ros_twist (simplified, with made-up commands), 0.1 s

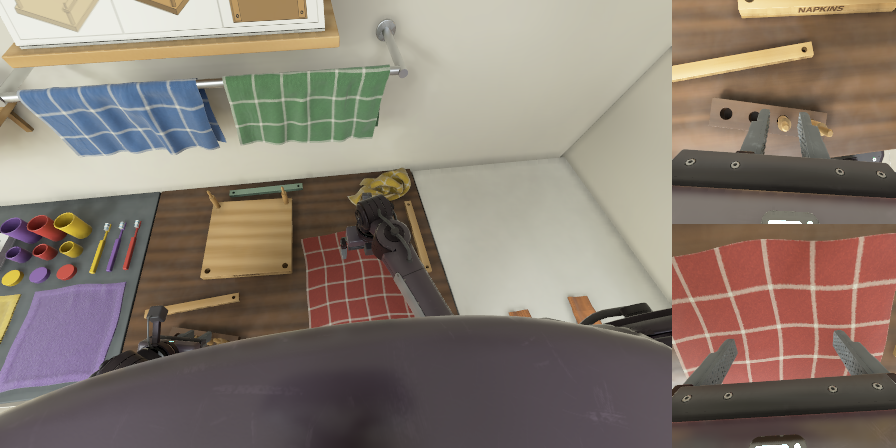R 422 -135 843, 0 0 -100, 0 -100 0, 110. L 251 298 871, 41 -9 -91, -22 -98 0, 32. Base. Head -8 60. Camera 118 -8 1557, 49 -7 -87, -14 -99 0

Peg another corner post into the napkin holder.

right_twist: {linear: {x: 0.000, y: 0.000, z: 0.000}, angular: {x: 0.00, y: 0.00, z: 0.00}}
right_gripper: {position: 0.110}
left_twist: {linear: {x: 0.005, y: 0.004, z: -0.103}, angular: {x: 0.00, y: 0.00, z: 0.00}}
left_gripper: {position: 0.032}
cmd_vel: {linear: {x: 0.000, y: 0.000}, angular: {z: 0.00}}
head: {pan: 0.00, tilt: 0.00}
